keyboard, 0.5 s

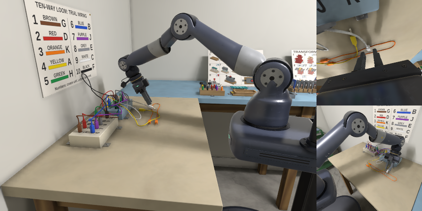R -49 307 981, 47 88 -2, 4 0 100, 24. Base. Camera 349, 0 32 95, 100 1 0

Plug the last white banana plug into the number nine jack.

> d2 f13 l2
